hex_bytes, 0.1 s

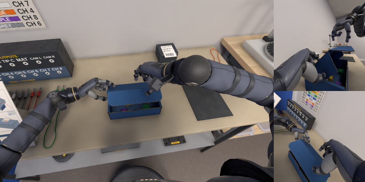R 19 397 316, -26 96 5, -55 -19 81, 38, tips 15 10 124, 15 83 125, 6 43 74, -10 40 66, -21 39 59. L -124 501 358, 83 56 1, -41 63 -66, 30, tips 15 -16 124, 15 -80 125, 6 -44 73, -10 -41 65, -21 -39 58. Camera 616, 0 81 59, 100 0 0

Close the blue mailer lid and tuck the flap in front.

89883783D84E75A86F99A800800800800800800800800800800800800800800800800800800800800800B21800800800800800800800800800800800800800800800
